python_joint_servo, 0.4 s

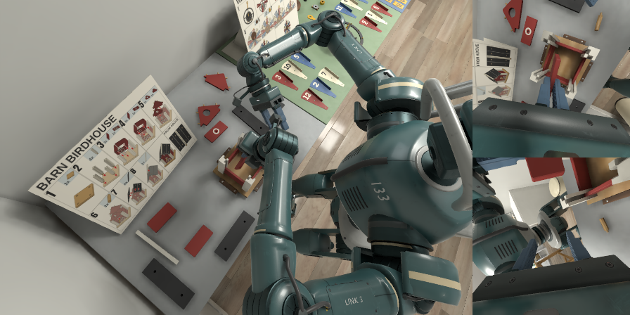R joints 90 54 -94 102 -32 90 -4, 327 -146 198, -65 55 -52, 40 -33 -86, 59. L joints 113 19 -102 112 -86 67 -15, 404 -26 190, 25 -20 -95, -91 29 -30, 7. Torso joints 403. Base. Camera 443 250 819, -1 -38 -92, -97 -21 10
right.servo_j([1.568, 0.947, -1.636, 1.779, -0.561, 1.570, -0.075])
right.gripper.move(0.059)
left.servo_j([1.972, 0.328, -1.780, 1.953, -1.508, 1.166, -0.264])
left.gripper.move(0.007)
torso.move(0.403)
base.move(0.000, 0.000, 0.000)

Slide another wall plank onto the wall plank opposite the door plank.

right.servo_j([1.530, 1.221, -1.637, 1.941, -0.608, 1.656, -0.154])
left.servo_j([1.888, 0.092, -1.768, 1.502, -1.291, 1.367, -0.615])
left.gripper.move(0.000)
